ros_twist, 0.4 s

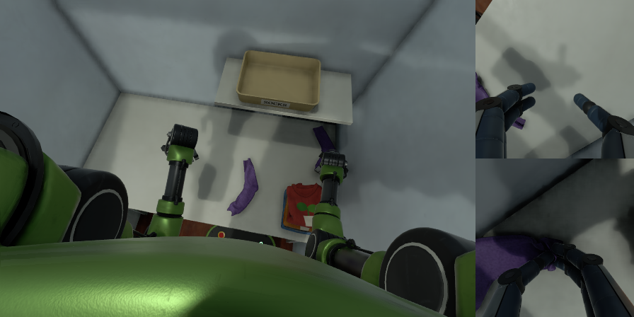R 510 -312 19, 0 0 -100, -90 43 0, 0, tips 0 -10 146, 12 4 147, -12 4 148. L 421 282 172, 0 0 -100, 74 67 0, 56, tips 0 37 146, 12 -36 147, -12 -36 147. Base. Camera 89 11 967, 39 7 -92, 19 -98 0

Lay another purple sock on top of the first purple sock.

right_twist: {linear: {x: -0.003, y: 0.005, z: 0.062}, angular: {x: 0.00, y: 0.00, z: 0.00}}
right_gripper: {position: 0.000}
right_thumb: {thumb_x: 0.000, thumb_y: 0.060, thumb_z: -0.040}
right_index: {index_x: 0.000, index_y: -0.048, index_z: -0.028}
right_middle: {middle_x: 0.000, middle_y: -0.039, middle_z: -0.029}
left_twist: {linear: {x: 0.000, y: 0.000, z: 0.000}, angular: {x: 0.00, y: 0.00, z: 0.00}}
left_gripper: {position: 0.056}
left_thumb: {thumb_x: 0.000, thumb_y: 0.000, thumb_z: 0.000}
left_index: {index_x: 0.000, index_y: 0.000, index_z: 0.000}
left_middle: {middle_x: 0.000, middle_y: 0.000, middle_z: 0.000}
cmd_vel: {linear: {x: 0.000, y: 0.000}, angular: {z: 0.000}}
